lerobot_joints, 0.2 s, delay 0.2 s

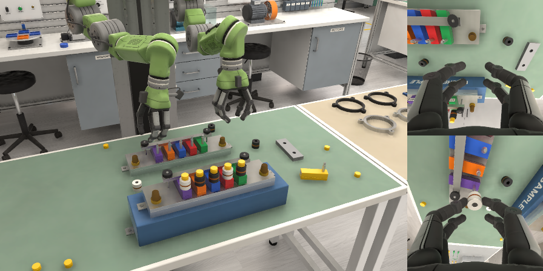R joints -31 -2 71 31 31 -126 47, 511 -2 134, 10 -20 -98, 90 43 1, 22, tips 19 -19 146, 18 19 148, -18 27 147, -18 -27 146. L joints 7 -21 73 63 50 -135 -37, 501 253 165, 14 2 -99, -18 98 0, 34, tips 19 25 147, 18 -25 147, -18 -25 146, -18 25 147. Torso joints 768. Base. Camera 1433 -18 680, -84 16 -52, 19 98 0
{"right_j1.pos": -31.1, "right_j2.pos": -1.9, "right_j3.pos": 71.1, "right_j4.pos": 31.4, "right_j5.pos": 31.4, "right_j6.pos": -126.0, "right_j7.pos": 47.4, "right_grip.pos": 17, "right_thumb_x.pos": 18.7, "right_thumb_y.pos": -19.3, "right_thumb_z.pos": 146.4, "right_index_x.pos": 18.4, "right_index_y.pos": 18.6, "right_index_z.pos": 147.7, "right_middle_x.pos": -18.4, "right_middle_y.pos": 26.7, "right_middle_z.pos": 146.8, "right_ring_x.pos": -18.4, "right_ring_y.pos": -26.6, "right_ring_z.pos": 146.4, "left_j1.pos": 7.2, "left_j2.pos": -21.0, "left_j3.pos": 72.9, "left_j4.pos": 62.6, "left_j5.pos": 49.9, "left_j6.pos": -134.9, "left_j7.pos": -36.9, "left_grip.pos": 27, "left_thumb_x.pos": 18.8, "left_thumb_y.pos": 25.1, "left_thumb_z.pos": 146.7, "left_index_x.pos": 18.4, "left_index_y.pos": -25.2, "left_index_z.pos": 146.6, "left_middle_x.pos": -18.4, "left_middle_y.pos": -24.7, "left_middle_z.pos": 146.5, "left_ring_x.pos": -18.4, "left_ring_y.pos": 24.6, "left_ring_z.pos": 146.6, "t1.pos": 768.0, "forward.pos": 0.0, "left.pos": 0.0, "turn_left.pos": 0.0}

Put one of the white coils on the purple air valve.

{"right_j1.pos": -31.1, "right_j2.pos": -1.0, "right_j3.pos": 69.5, "right_j4.pos": 30.9, "right_j5.pos": 31.2, "right_j6.pos": -124.5, "right_j7.pos": 46.9, "right_grip.pos": 6, "right_thumb_x.pos": 18.3, "right_thumb_y.pos": -13.9, "right_thumb_z.pos": 144.9, "right_index_x.pos": 18.4, "right_index_y.pos": 11.3, "right_index_z.pos": 145.5, "right_middle_x.pos": -18.4, "right_middle_y.pos": 26.2, "right_middle_z.pos": 146.9, "right_ring_x.pos": -18.4, "right_ring_y.pos": -26.1, "right_ring_z.pos": 146.5, "left_j1.pos": 7.2, "left_j2.pos": -21.0, "left_j3.pos": 72.9, "left_j4.pos": 62.6, "left_j5.pos": 50.0, "left_j6.pos": -134.9, "left_j7.pos": -37.0, "left_grip.pos": 27, "left_thumb_x.pos": 18.8, "left_thumb_y.pos": 25.4, "left_thumb_z.pos": 146.4, "left_index_x.pos": 18.4, "left_index_y.pos": -24.8, "left_index_z.pos": 146.5, "left_middle_x.pos": -18.4, "left_middle_y.pos": -24.6, "left_middle_z.pos": 146.5, "left_ring_x.pos": -18.4, "left_ring_y.pos": 23.9, "left_ring_z.pos": 146.4, "t1.pos": 768.0, "forward.pos": 0.0, "left.pos": 0.0, "turn_left.pos": 0.0}
